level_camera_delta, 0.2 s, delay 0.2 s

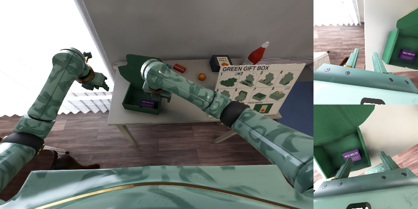R 13 478 313, 9 97 21, 96 -2 -28, 82. L -267 461 360, 4 96 26, 98 2 -20, 41. Base. Camera 583, 0 87 50, 100 0 0

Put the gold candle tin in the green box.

R595497499512518492497 L500500500500500500500 B500500500
